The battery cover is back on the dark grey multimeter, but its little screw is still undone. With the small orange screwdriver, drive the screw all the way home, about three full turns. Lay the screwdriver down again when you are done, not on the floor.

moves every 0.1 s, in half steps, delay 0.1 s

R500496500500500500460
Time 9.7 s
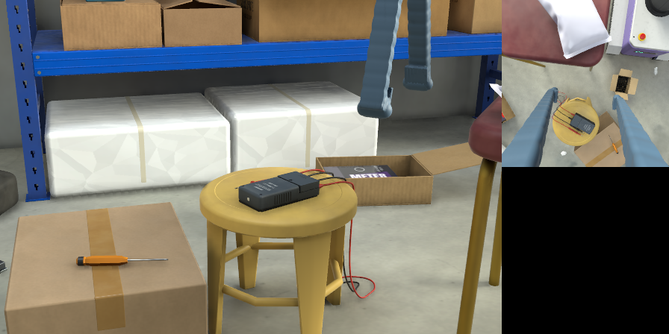C518 R555556505500600500450500413190e570348471

R467498497500494500460
R417500495499486502460
R384506492501480503460
R378510492501480503460
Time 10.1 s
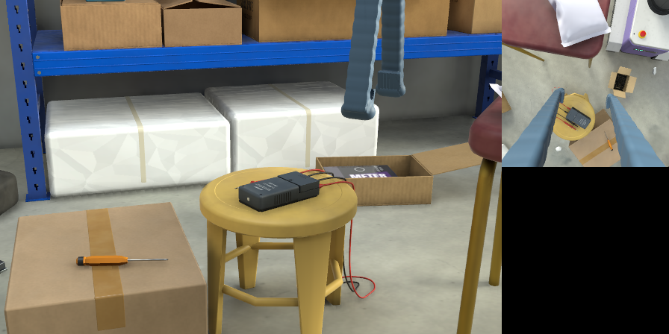C518 R543556504500600500456500410142e565350469

R377512489500480506460
R378516492499480508460
R380520493501482509460
R380522493501484509467
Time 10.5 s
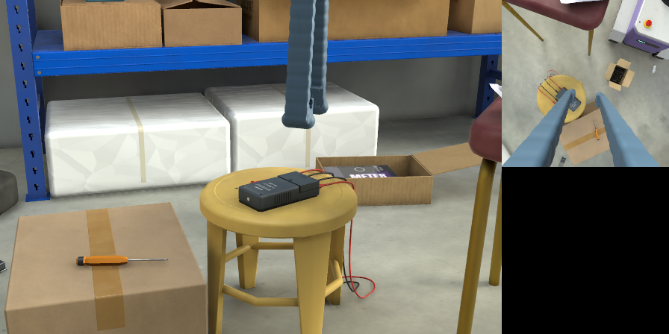C518 R516560503498600499471499404059e549357463

R381528491501484511500
R380532493502484511500
R382536493502484511500
R386538493502484513500
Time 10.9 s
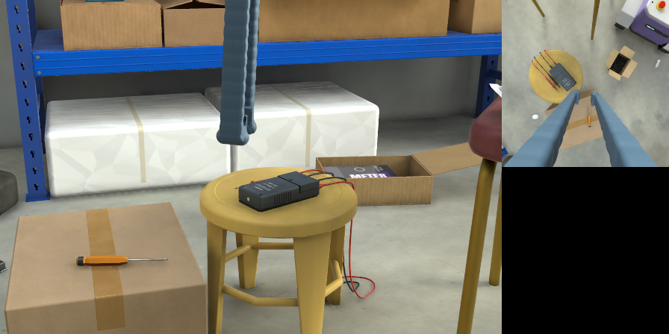C518 R489567501494600499483498401040e536369457

R386546493502486513500
R388552493502488513500
R390558494503488516500
R396564494503488516500
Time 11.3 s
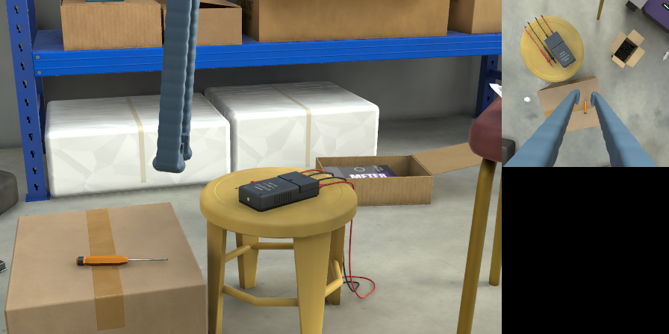C518 R464578499489599498494498400040e526387453

R403572494503490516500
R412586497503492516500
R431584497504492514500
R452576498504494512500
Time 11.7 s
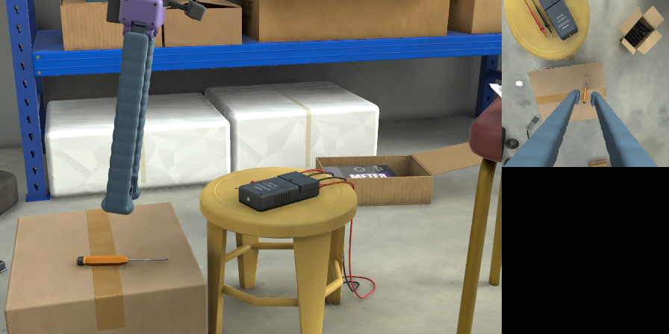C518 R444595498483598498502498400040e520412449

R475550500503496510500
R491520501
R497498503
hold
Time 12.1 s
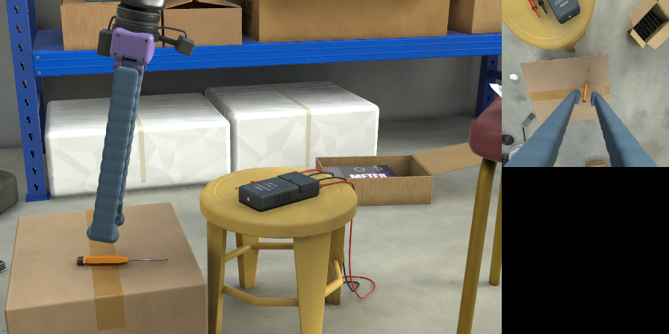C518 R439604498479598498505499400040e520428446

R502498501501500503500
hold
R497502501499500502497
R491526501500502500500
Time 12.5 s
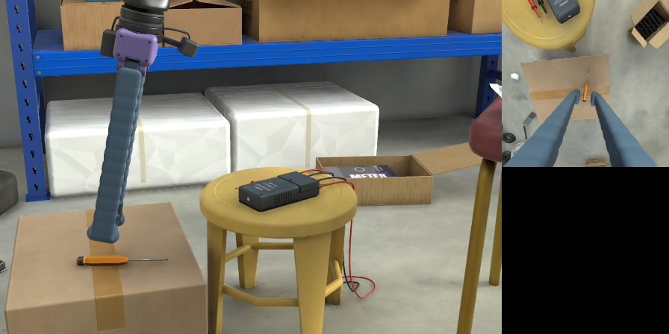C518 R439605498478597499505500400040e520426447

R485550501500504500496
R484554499
R487542500
R489526501503500503500
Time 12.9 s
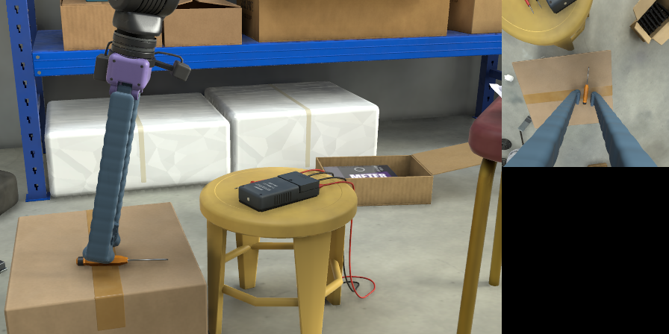C518 R436615498479598498503499400036e522442444

R494518500
hold
hold
R500498500
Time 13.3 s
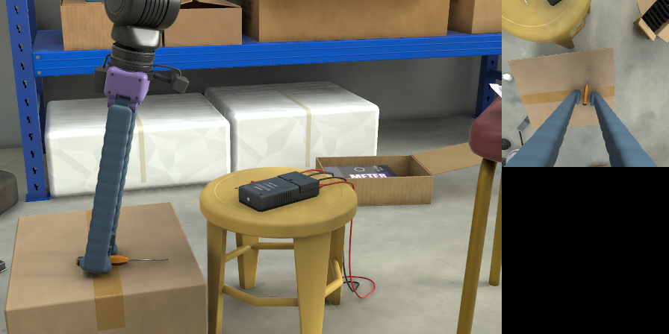C518 R435618498478598499503500400036e523449442

hold
R501498498500500500497
R500500500500500500497
R500500500500500500477
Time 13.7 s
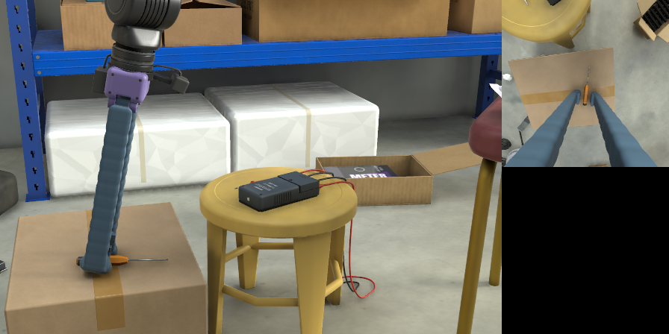C518 R435618498478598499503500400033e523449442

hold
hold
hold
hold
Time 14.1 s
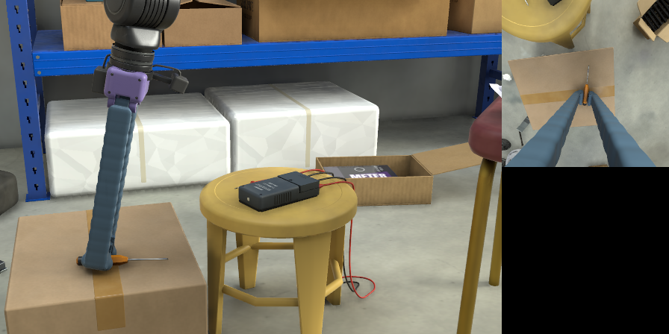C518 R435618498478598499503500400014e523450442

R508498496
R519496494
R542494489
R561494483
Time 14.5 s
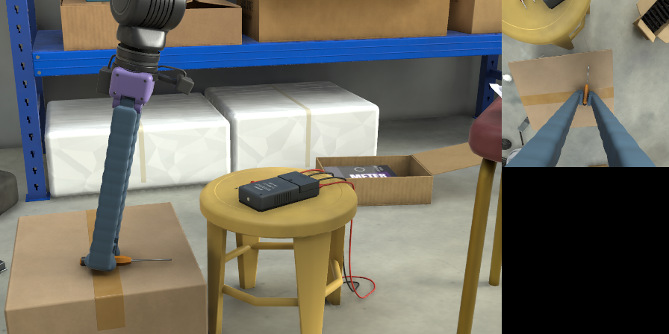C518 R438618497477597500503500400014e523445443

R570494480
R576494482
R565496482
R543496485
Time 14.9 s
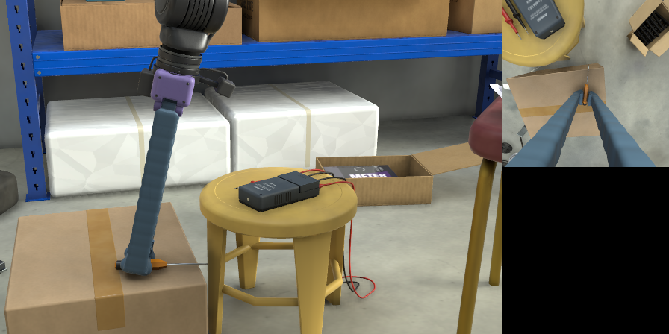C518 R454618493476597500502501400014e523428449

R524494491
R512496496
R503496499498500499522
hold
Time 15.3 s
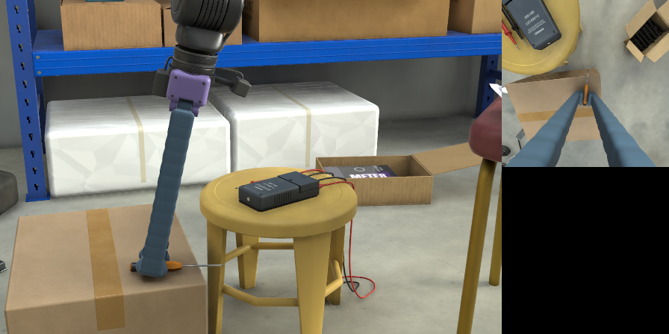C518 R458618492477597500503500400014e524424451

hold
hold
R494498498499500496500
R486496497500498487500
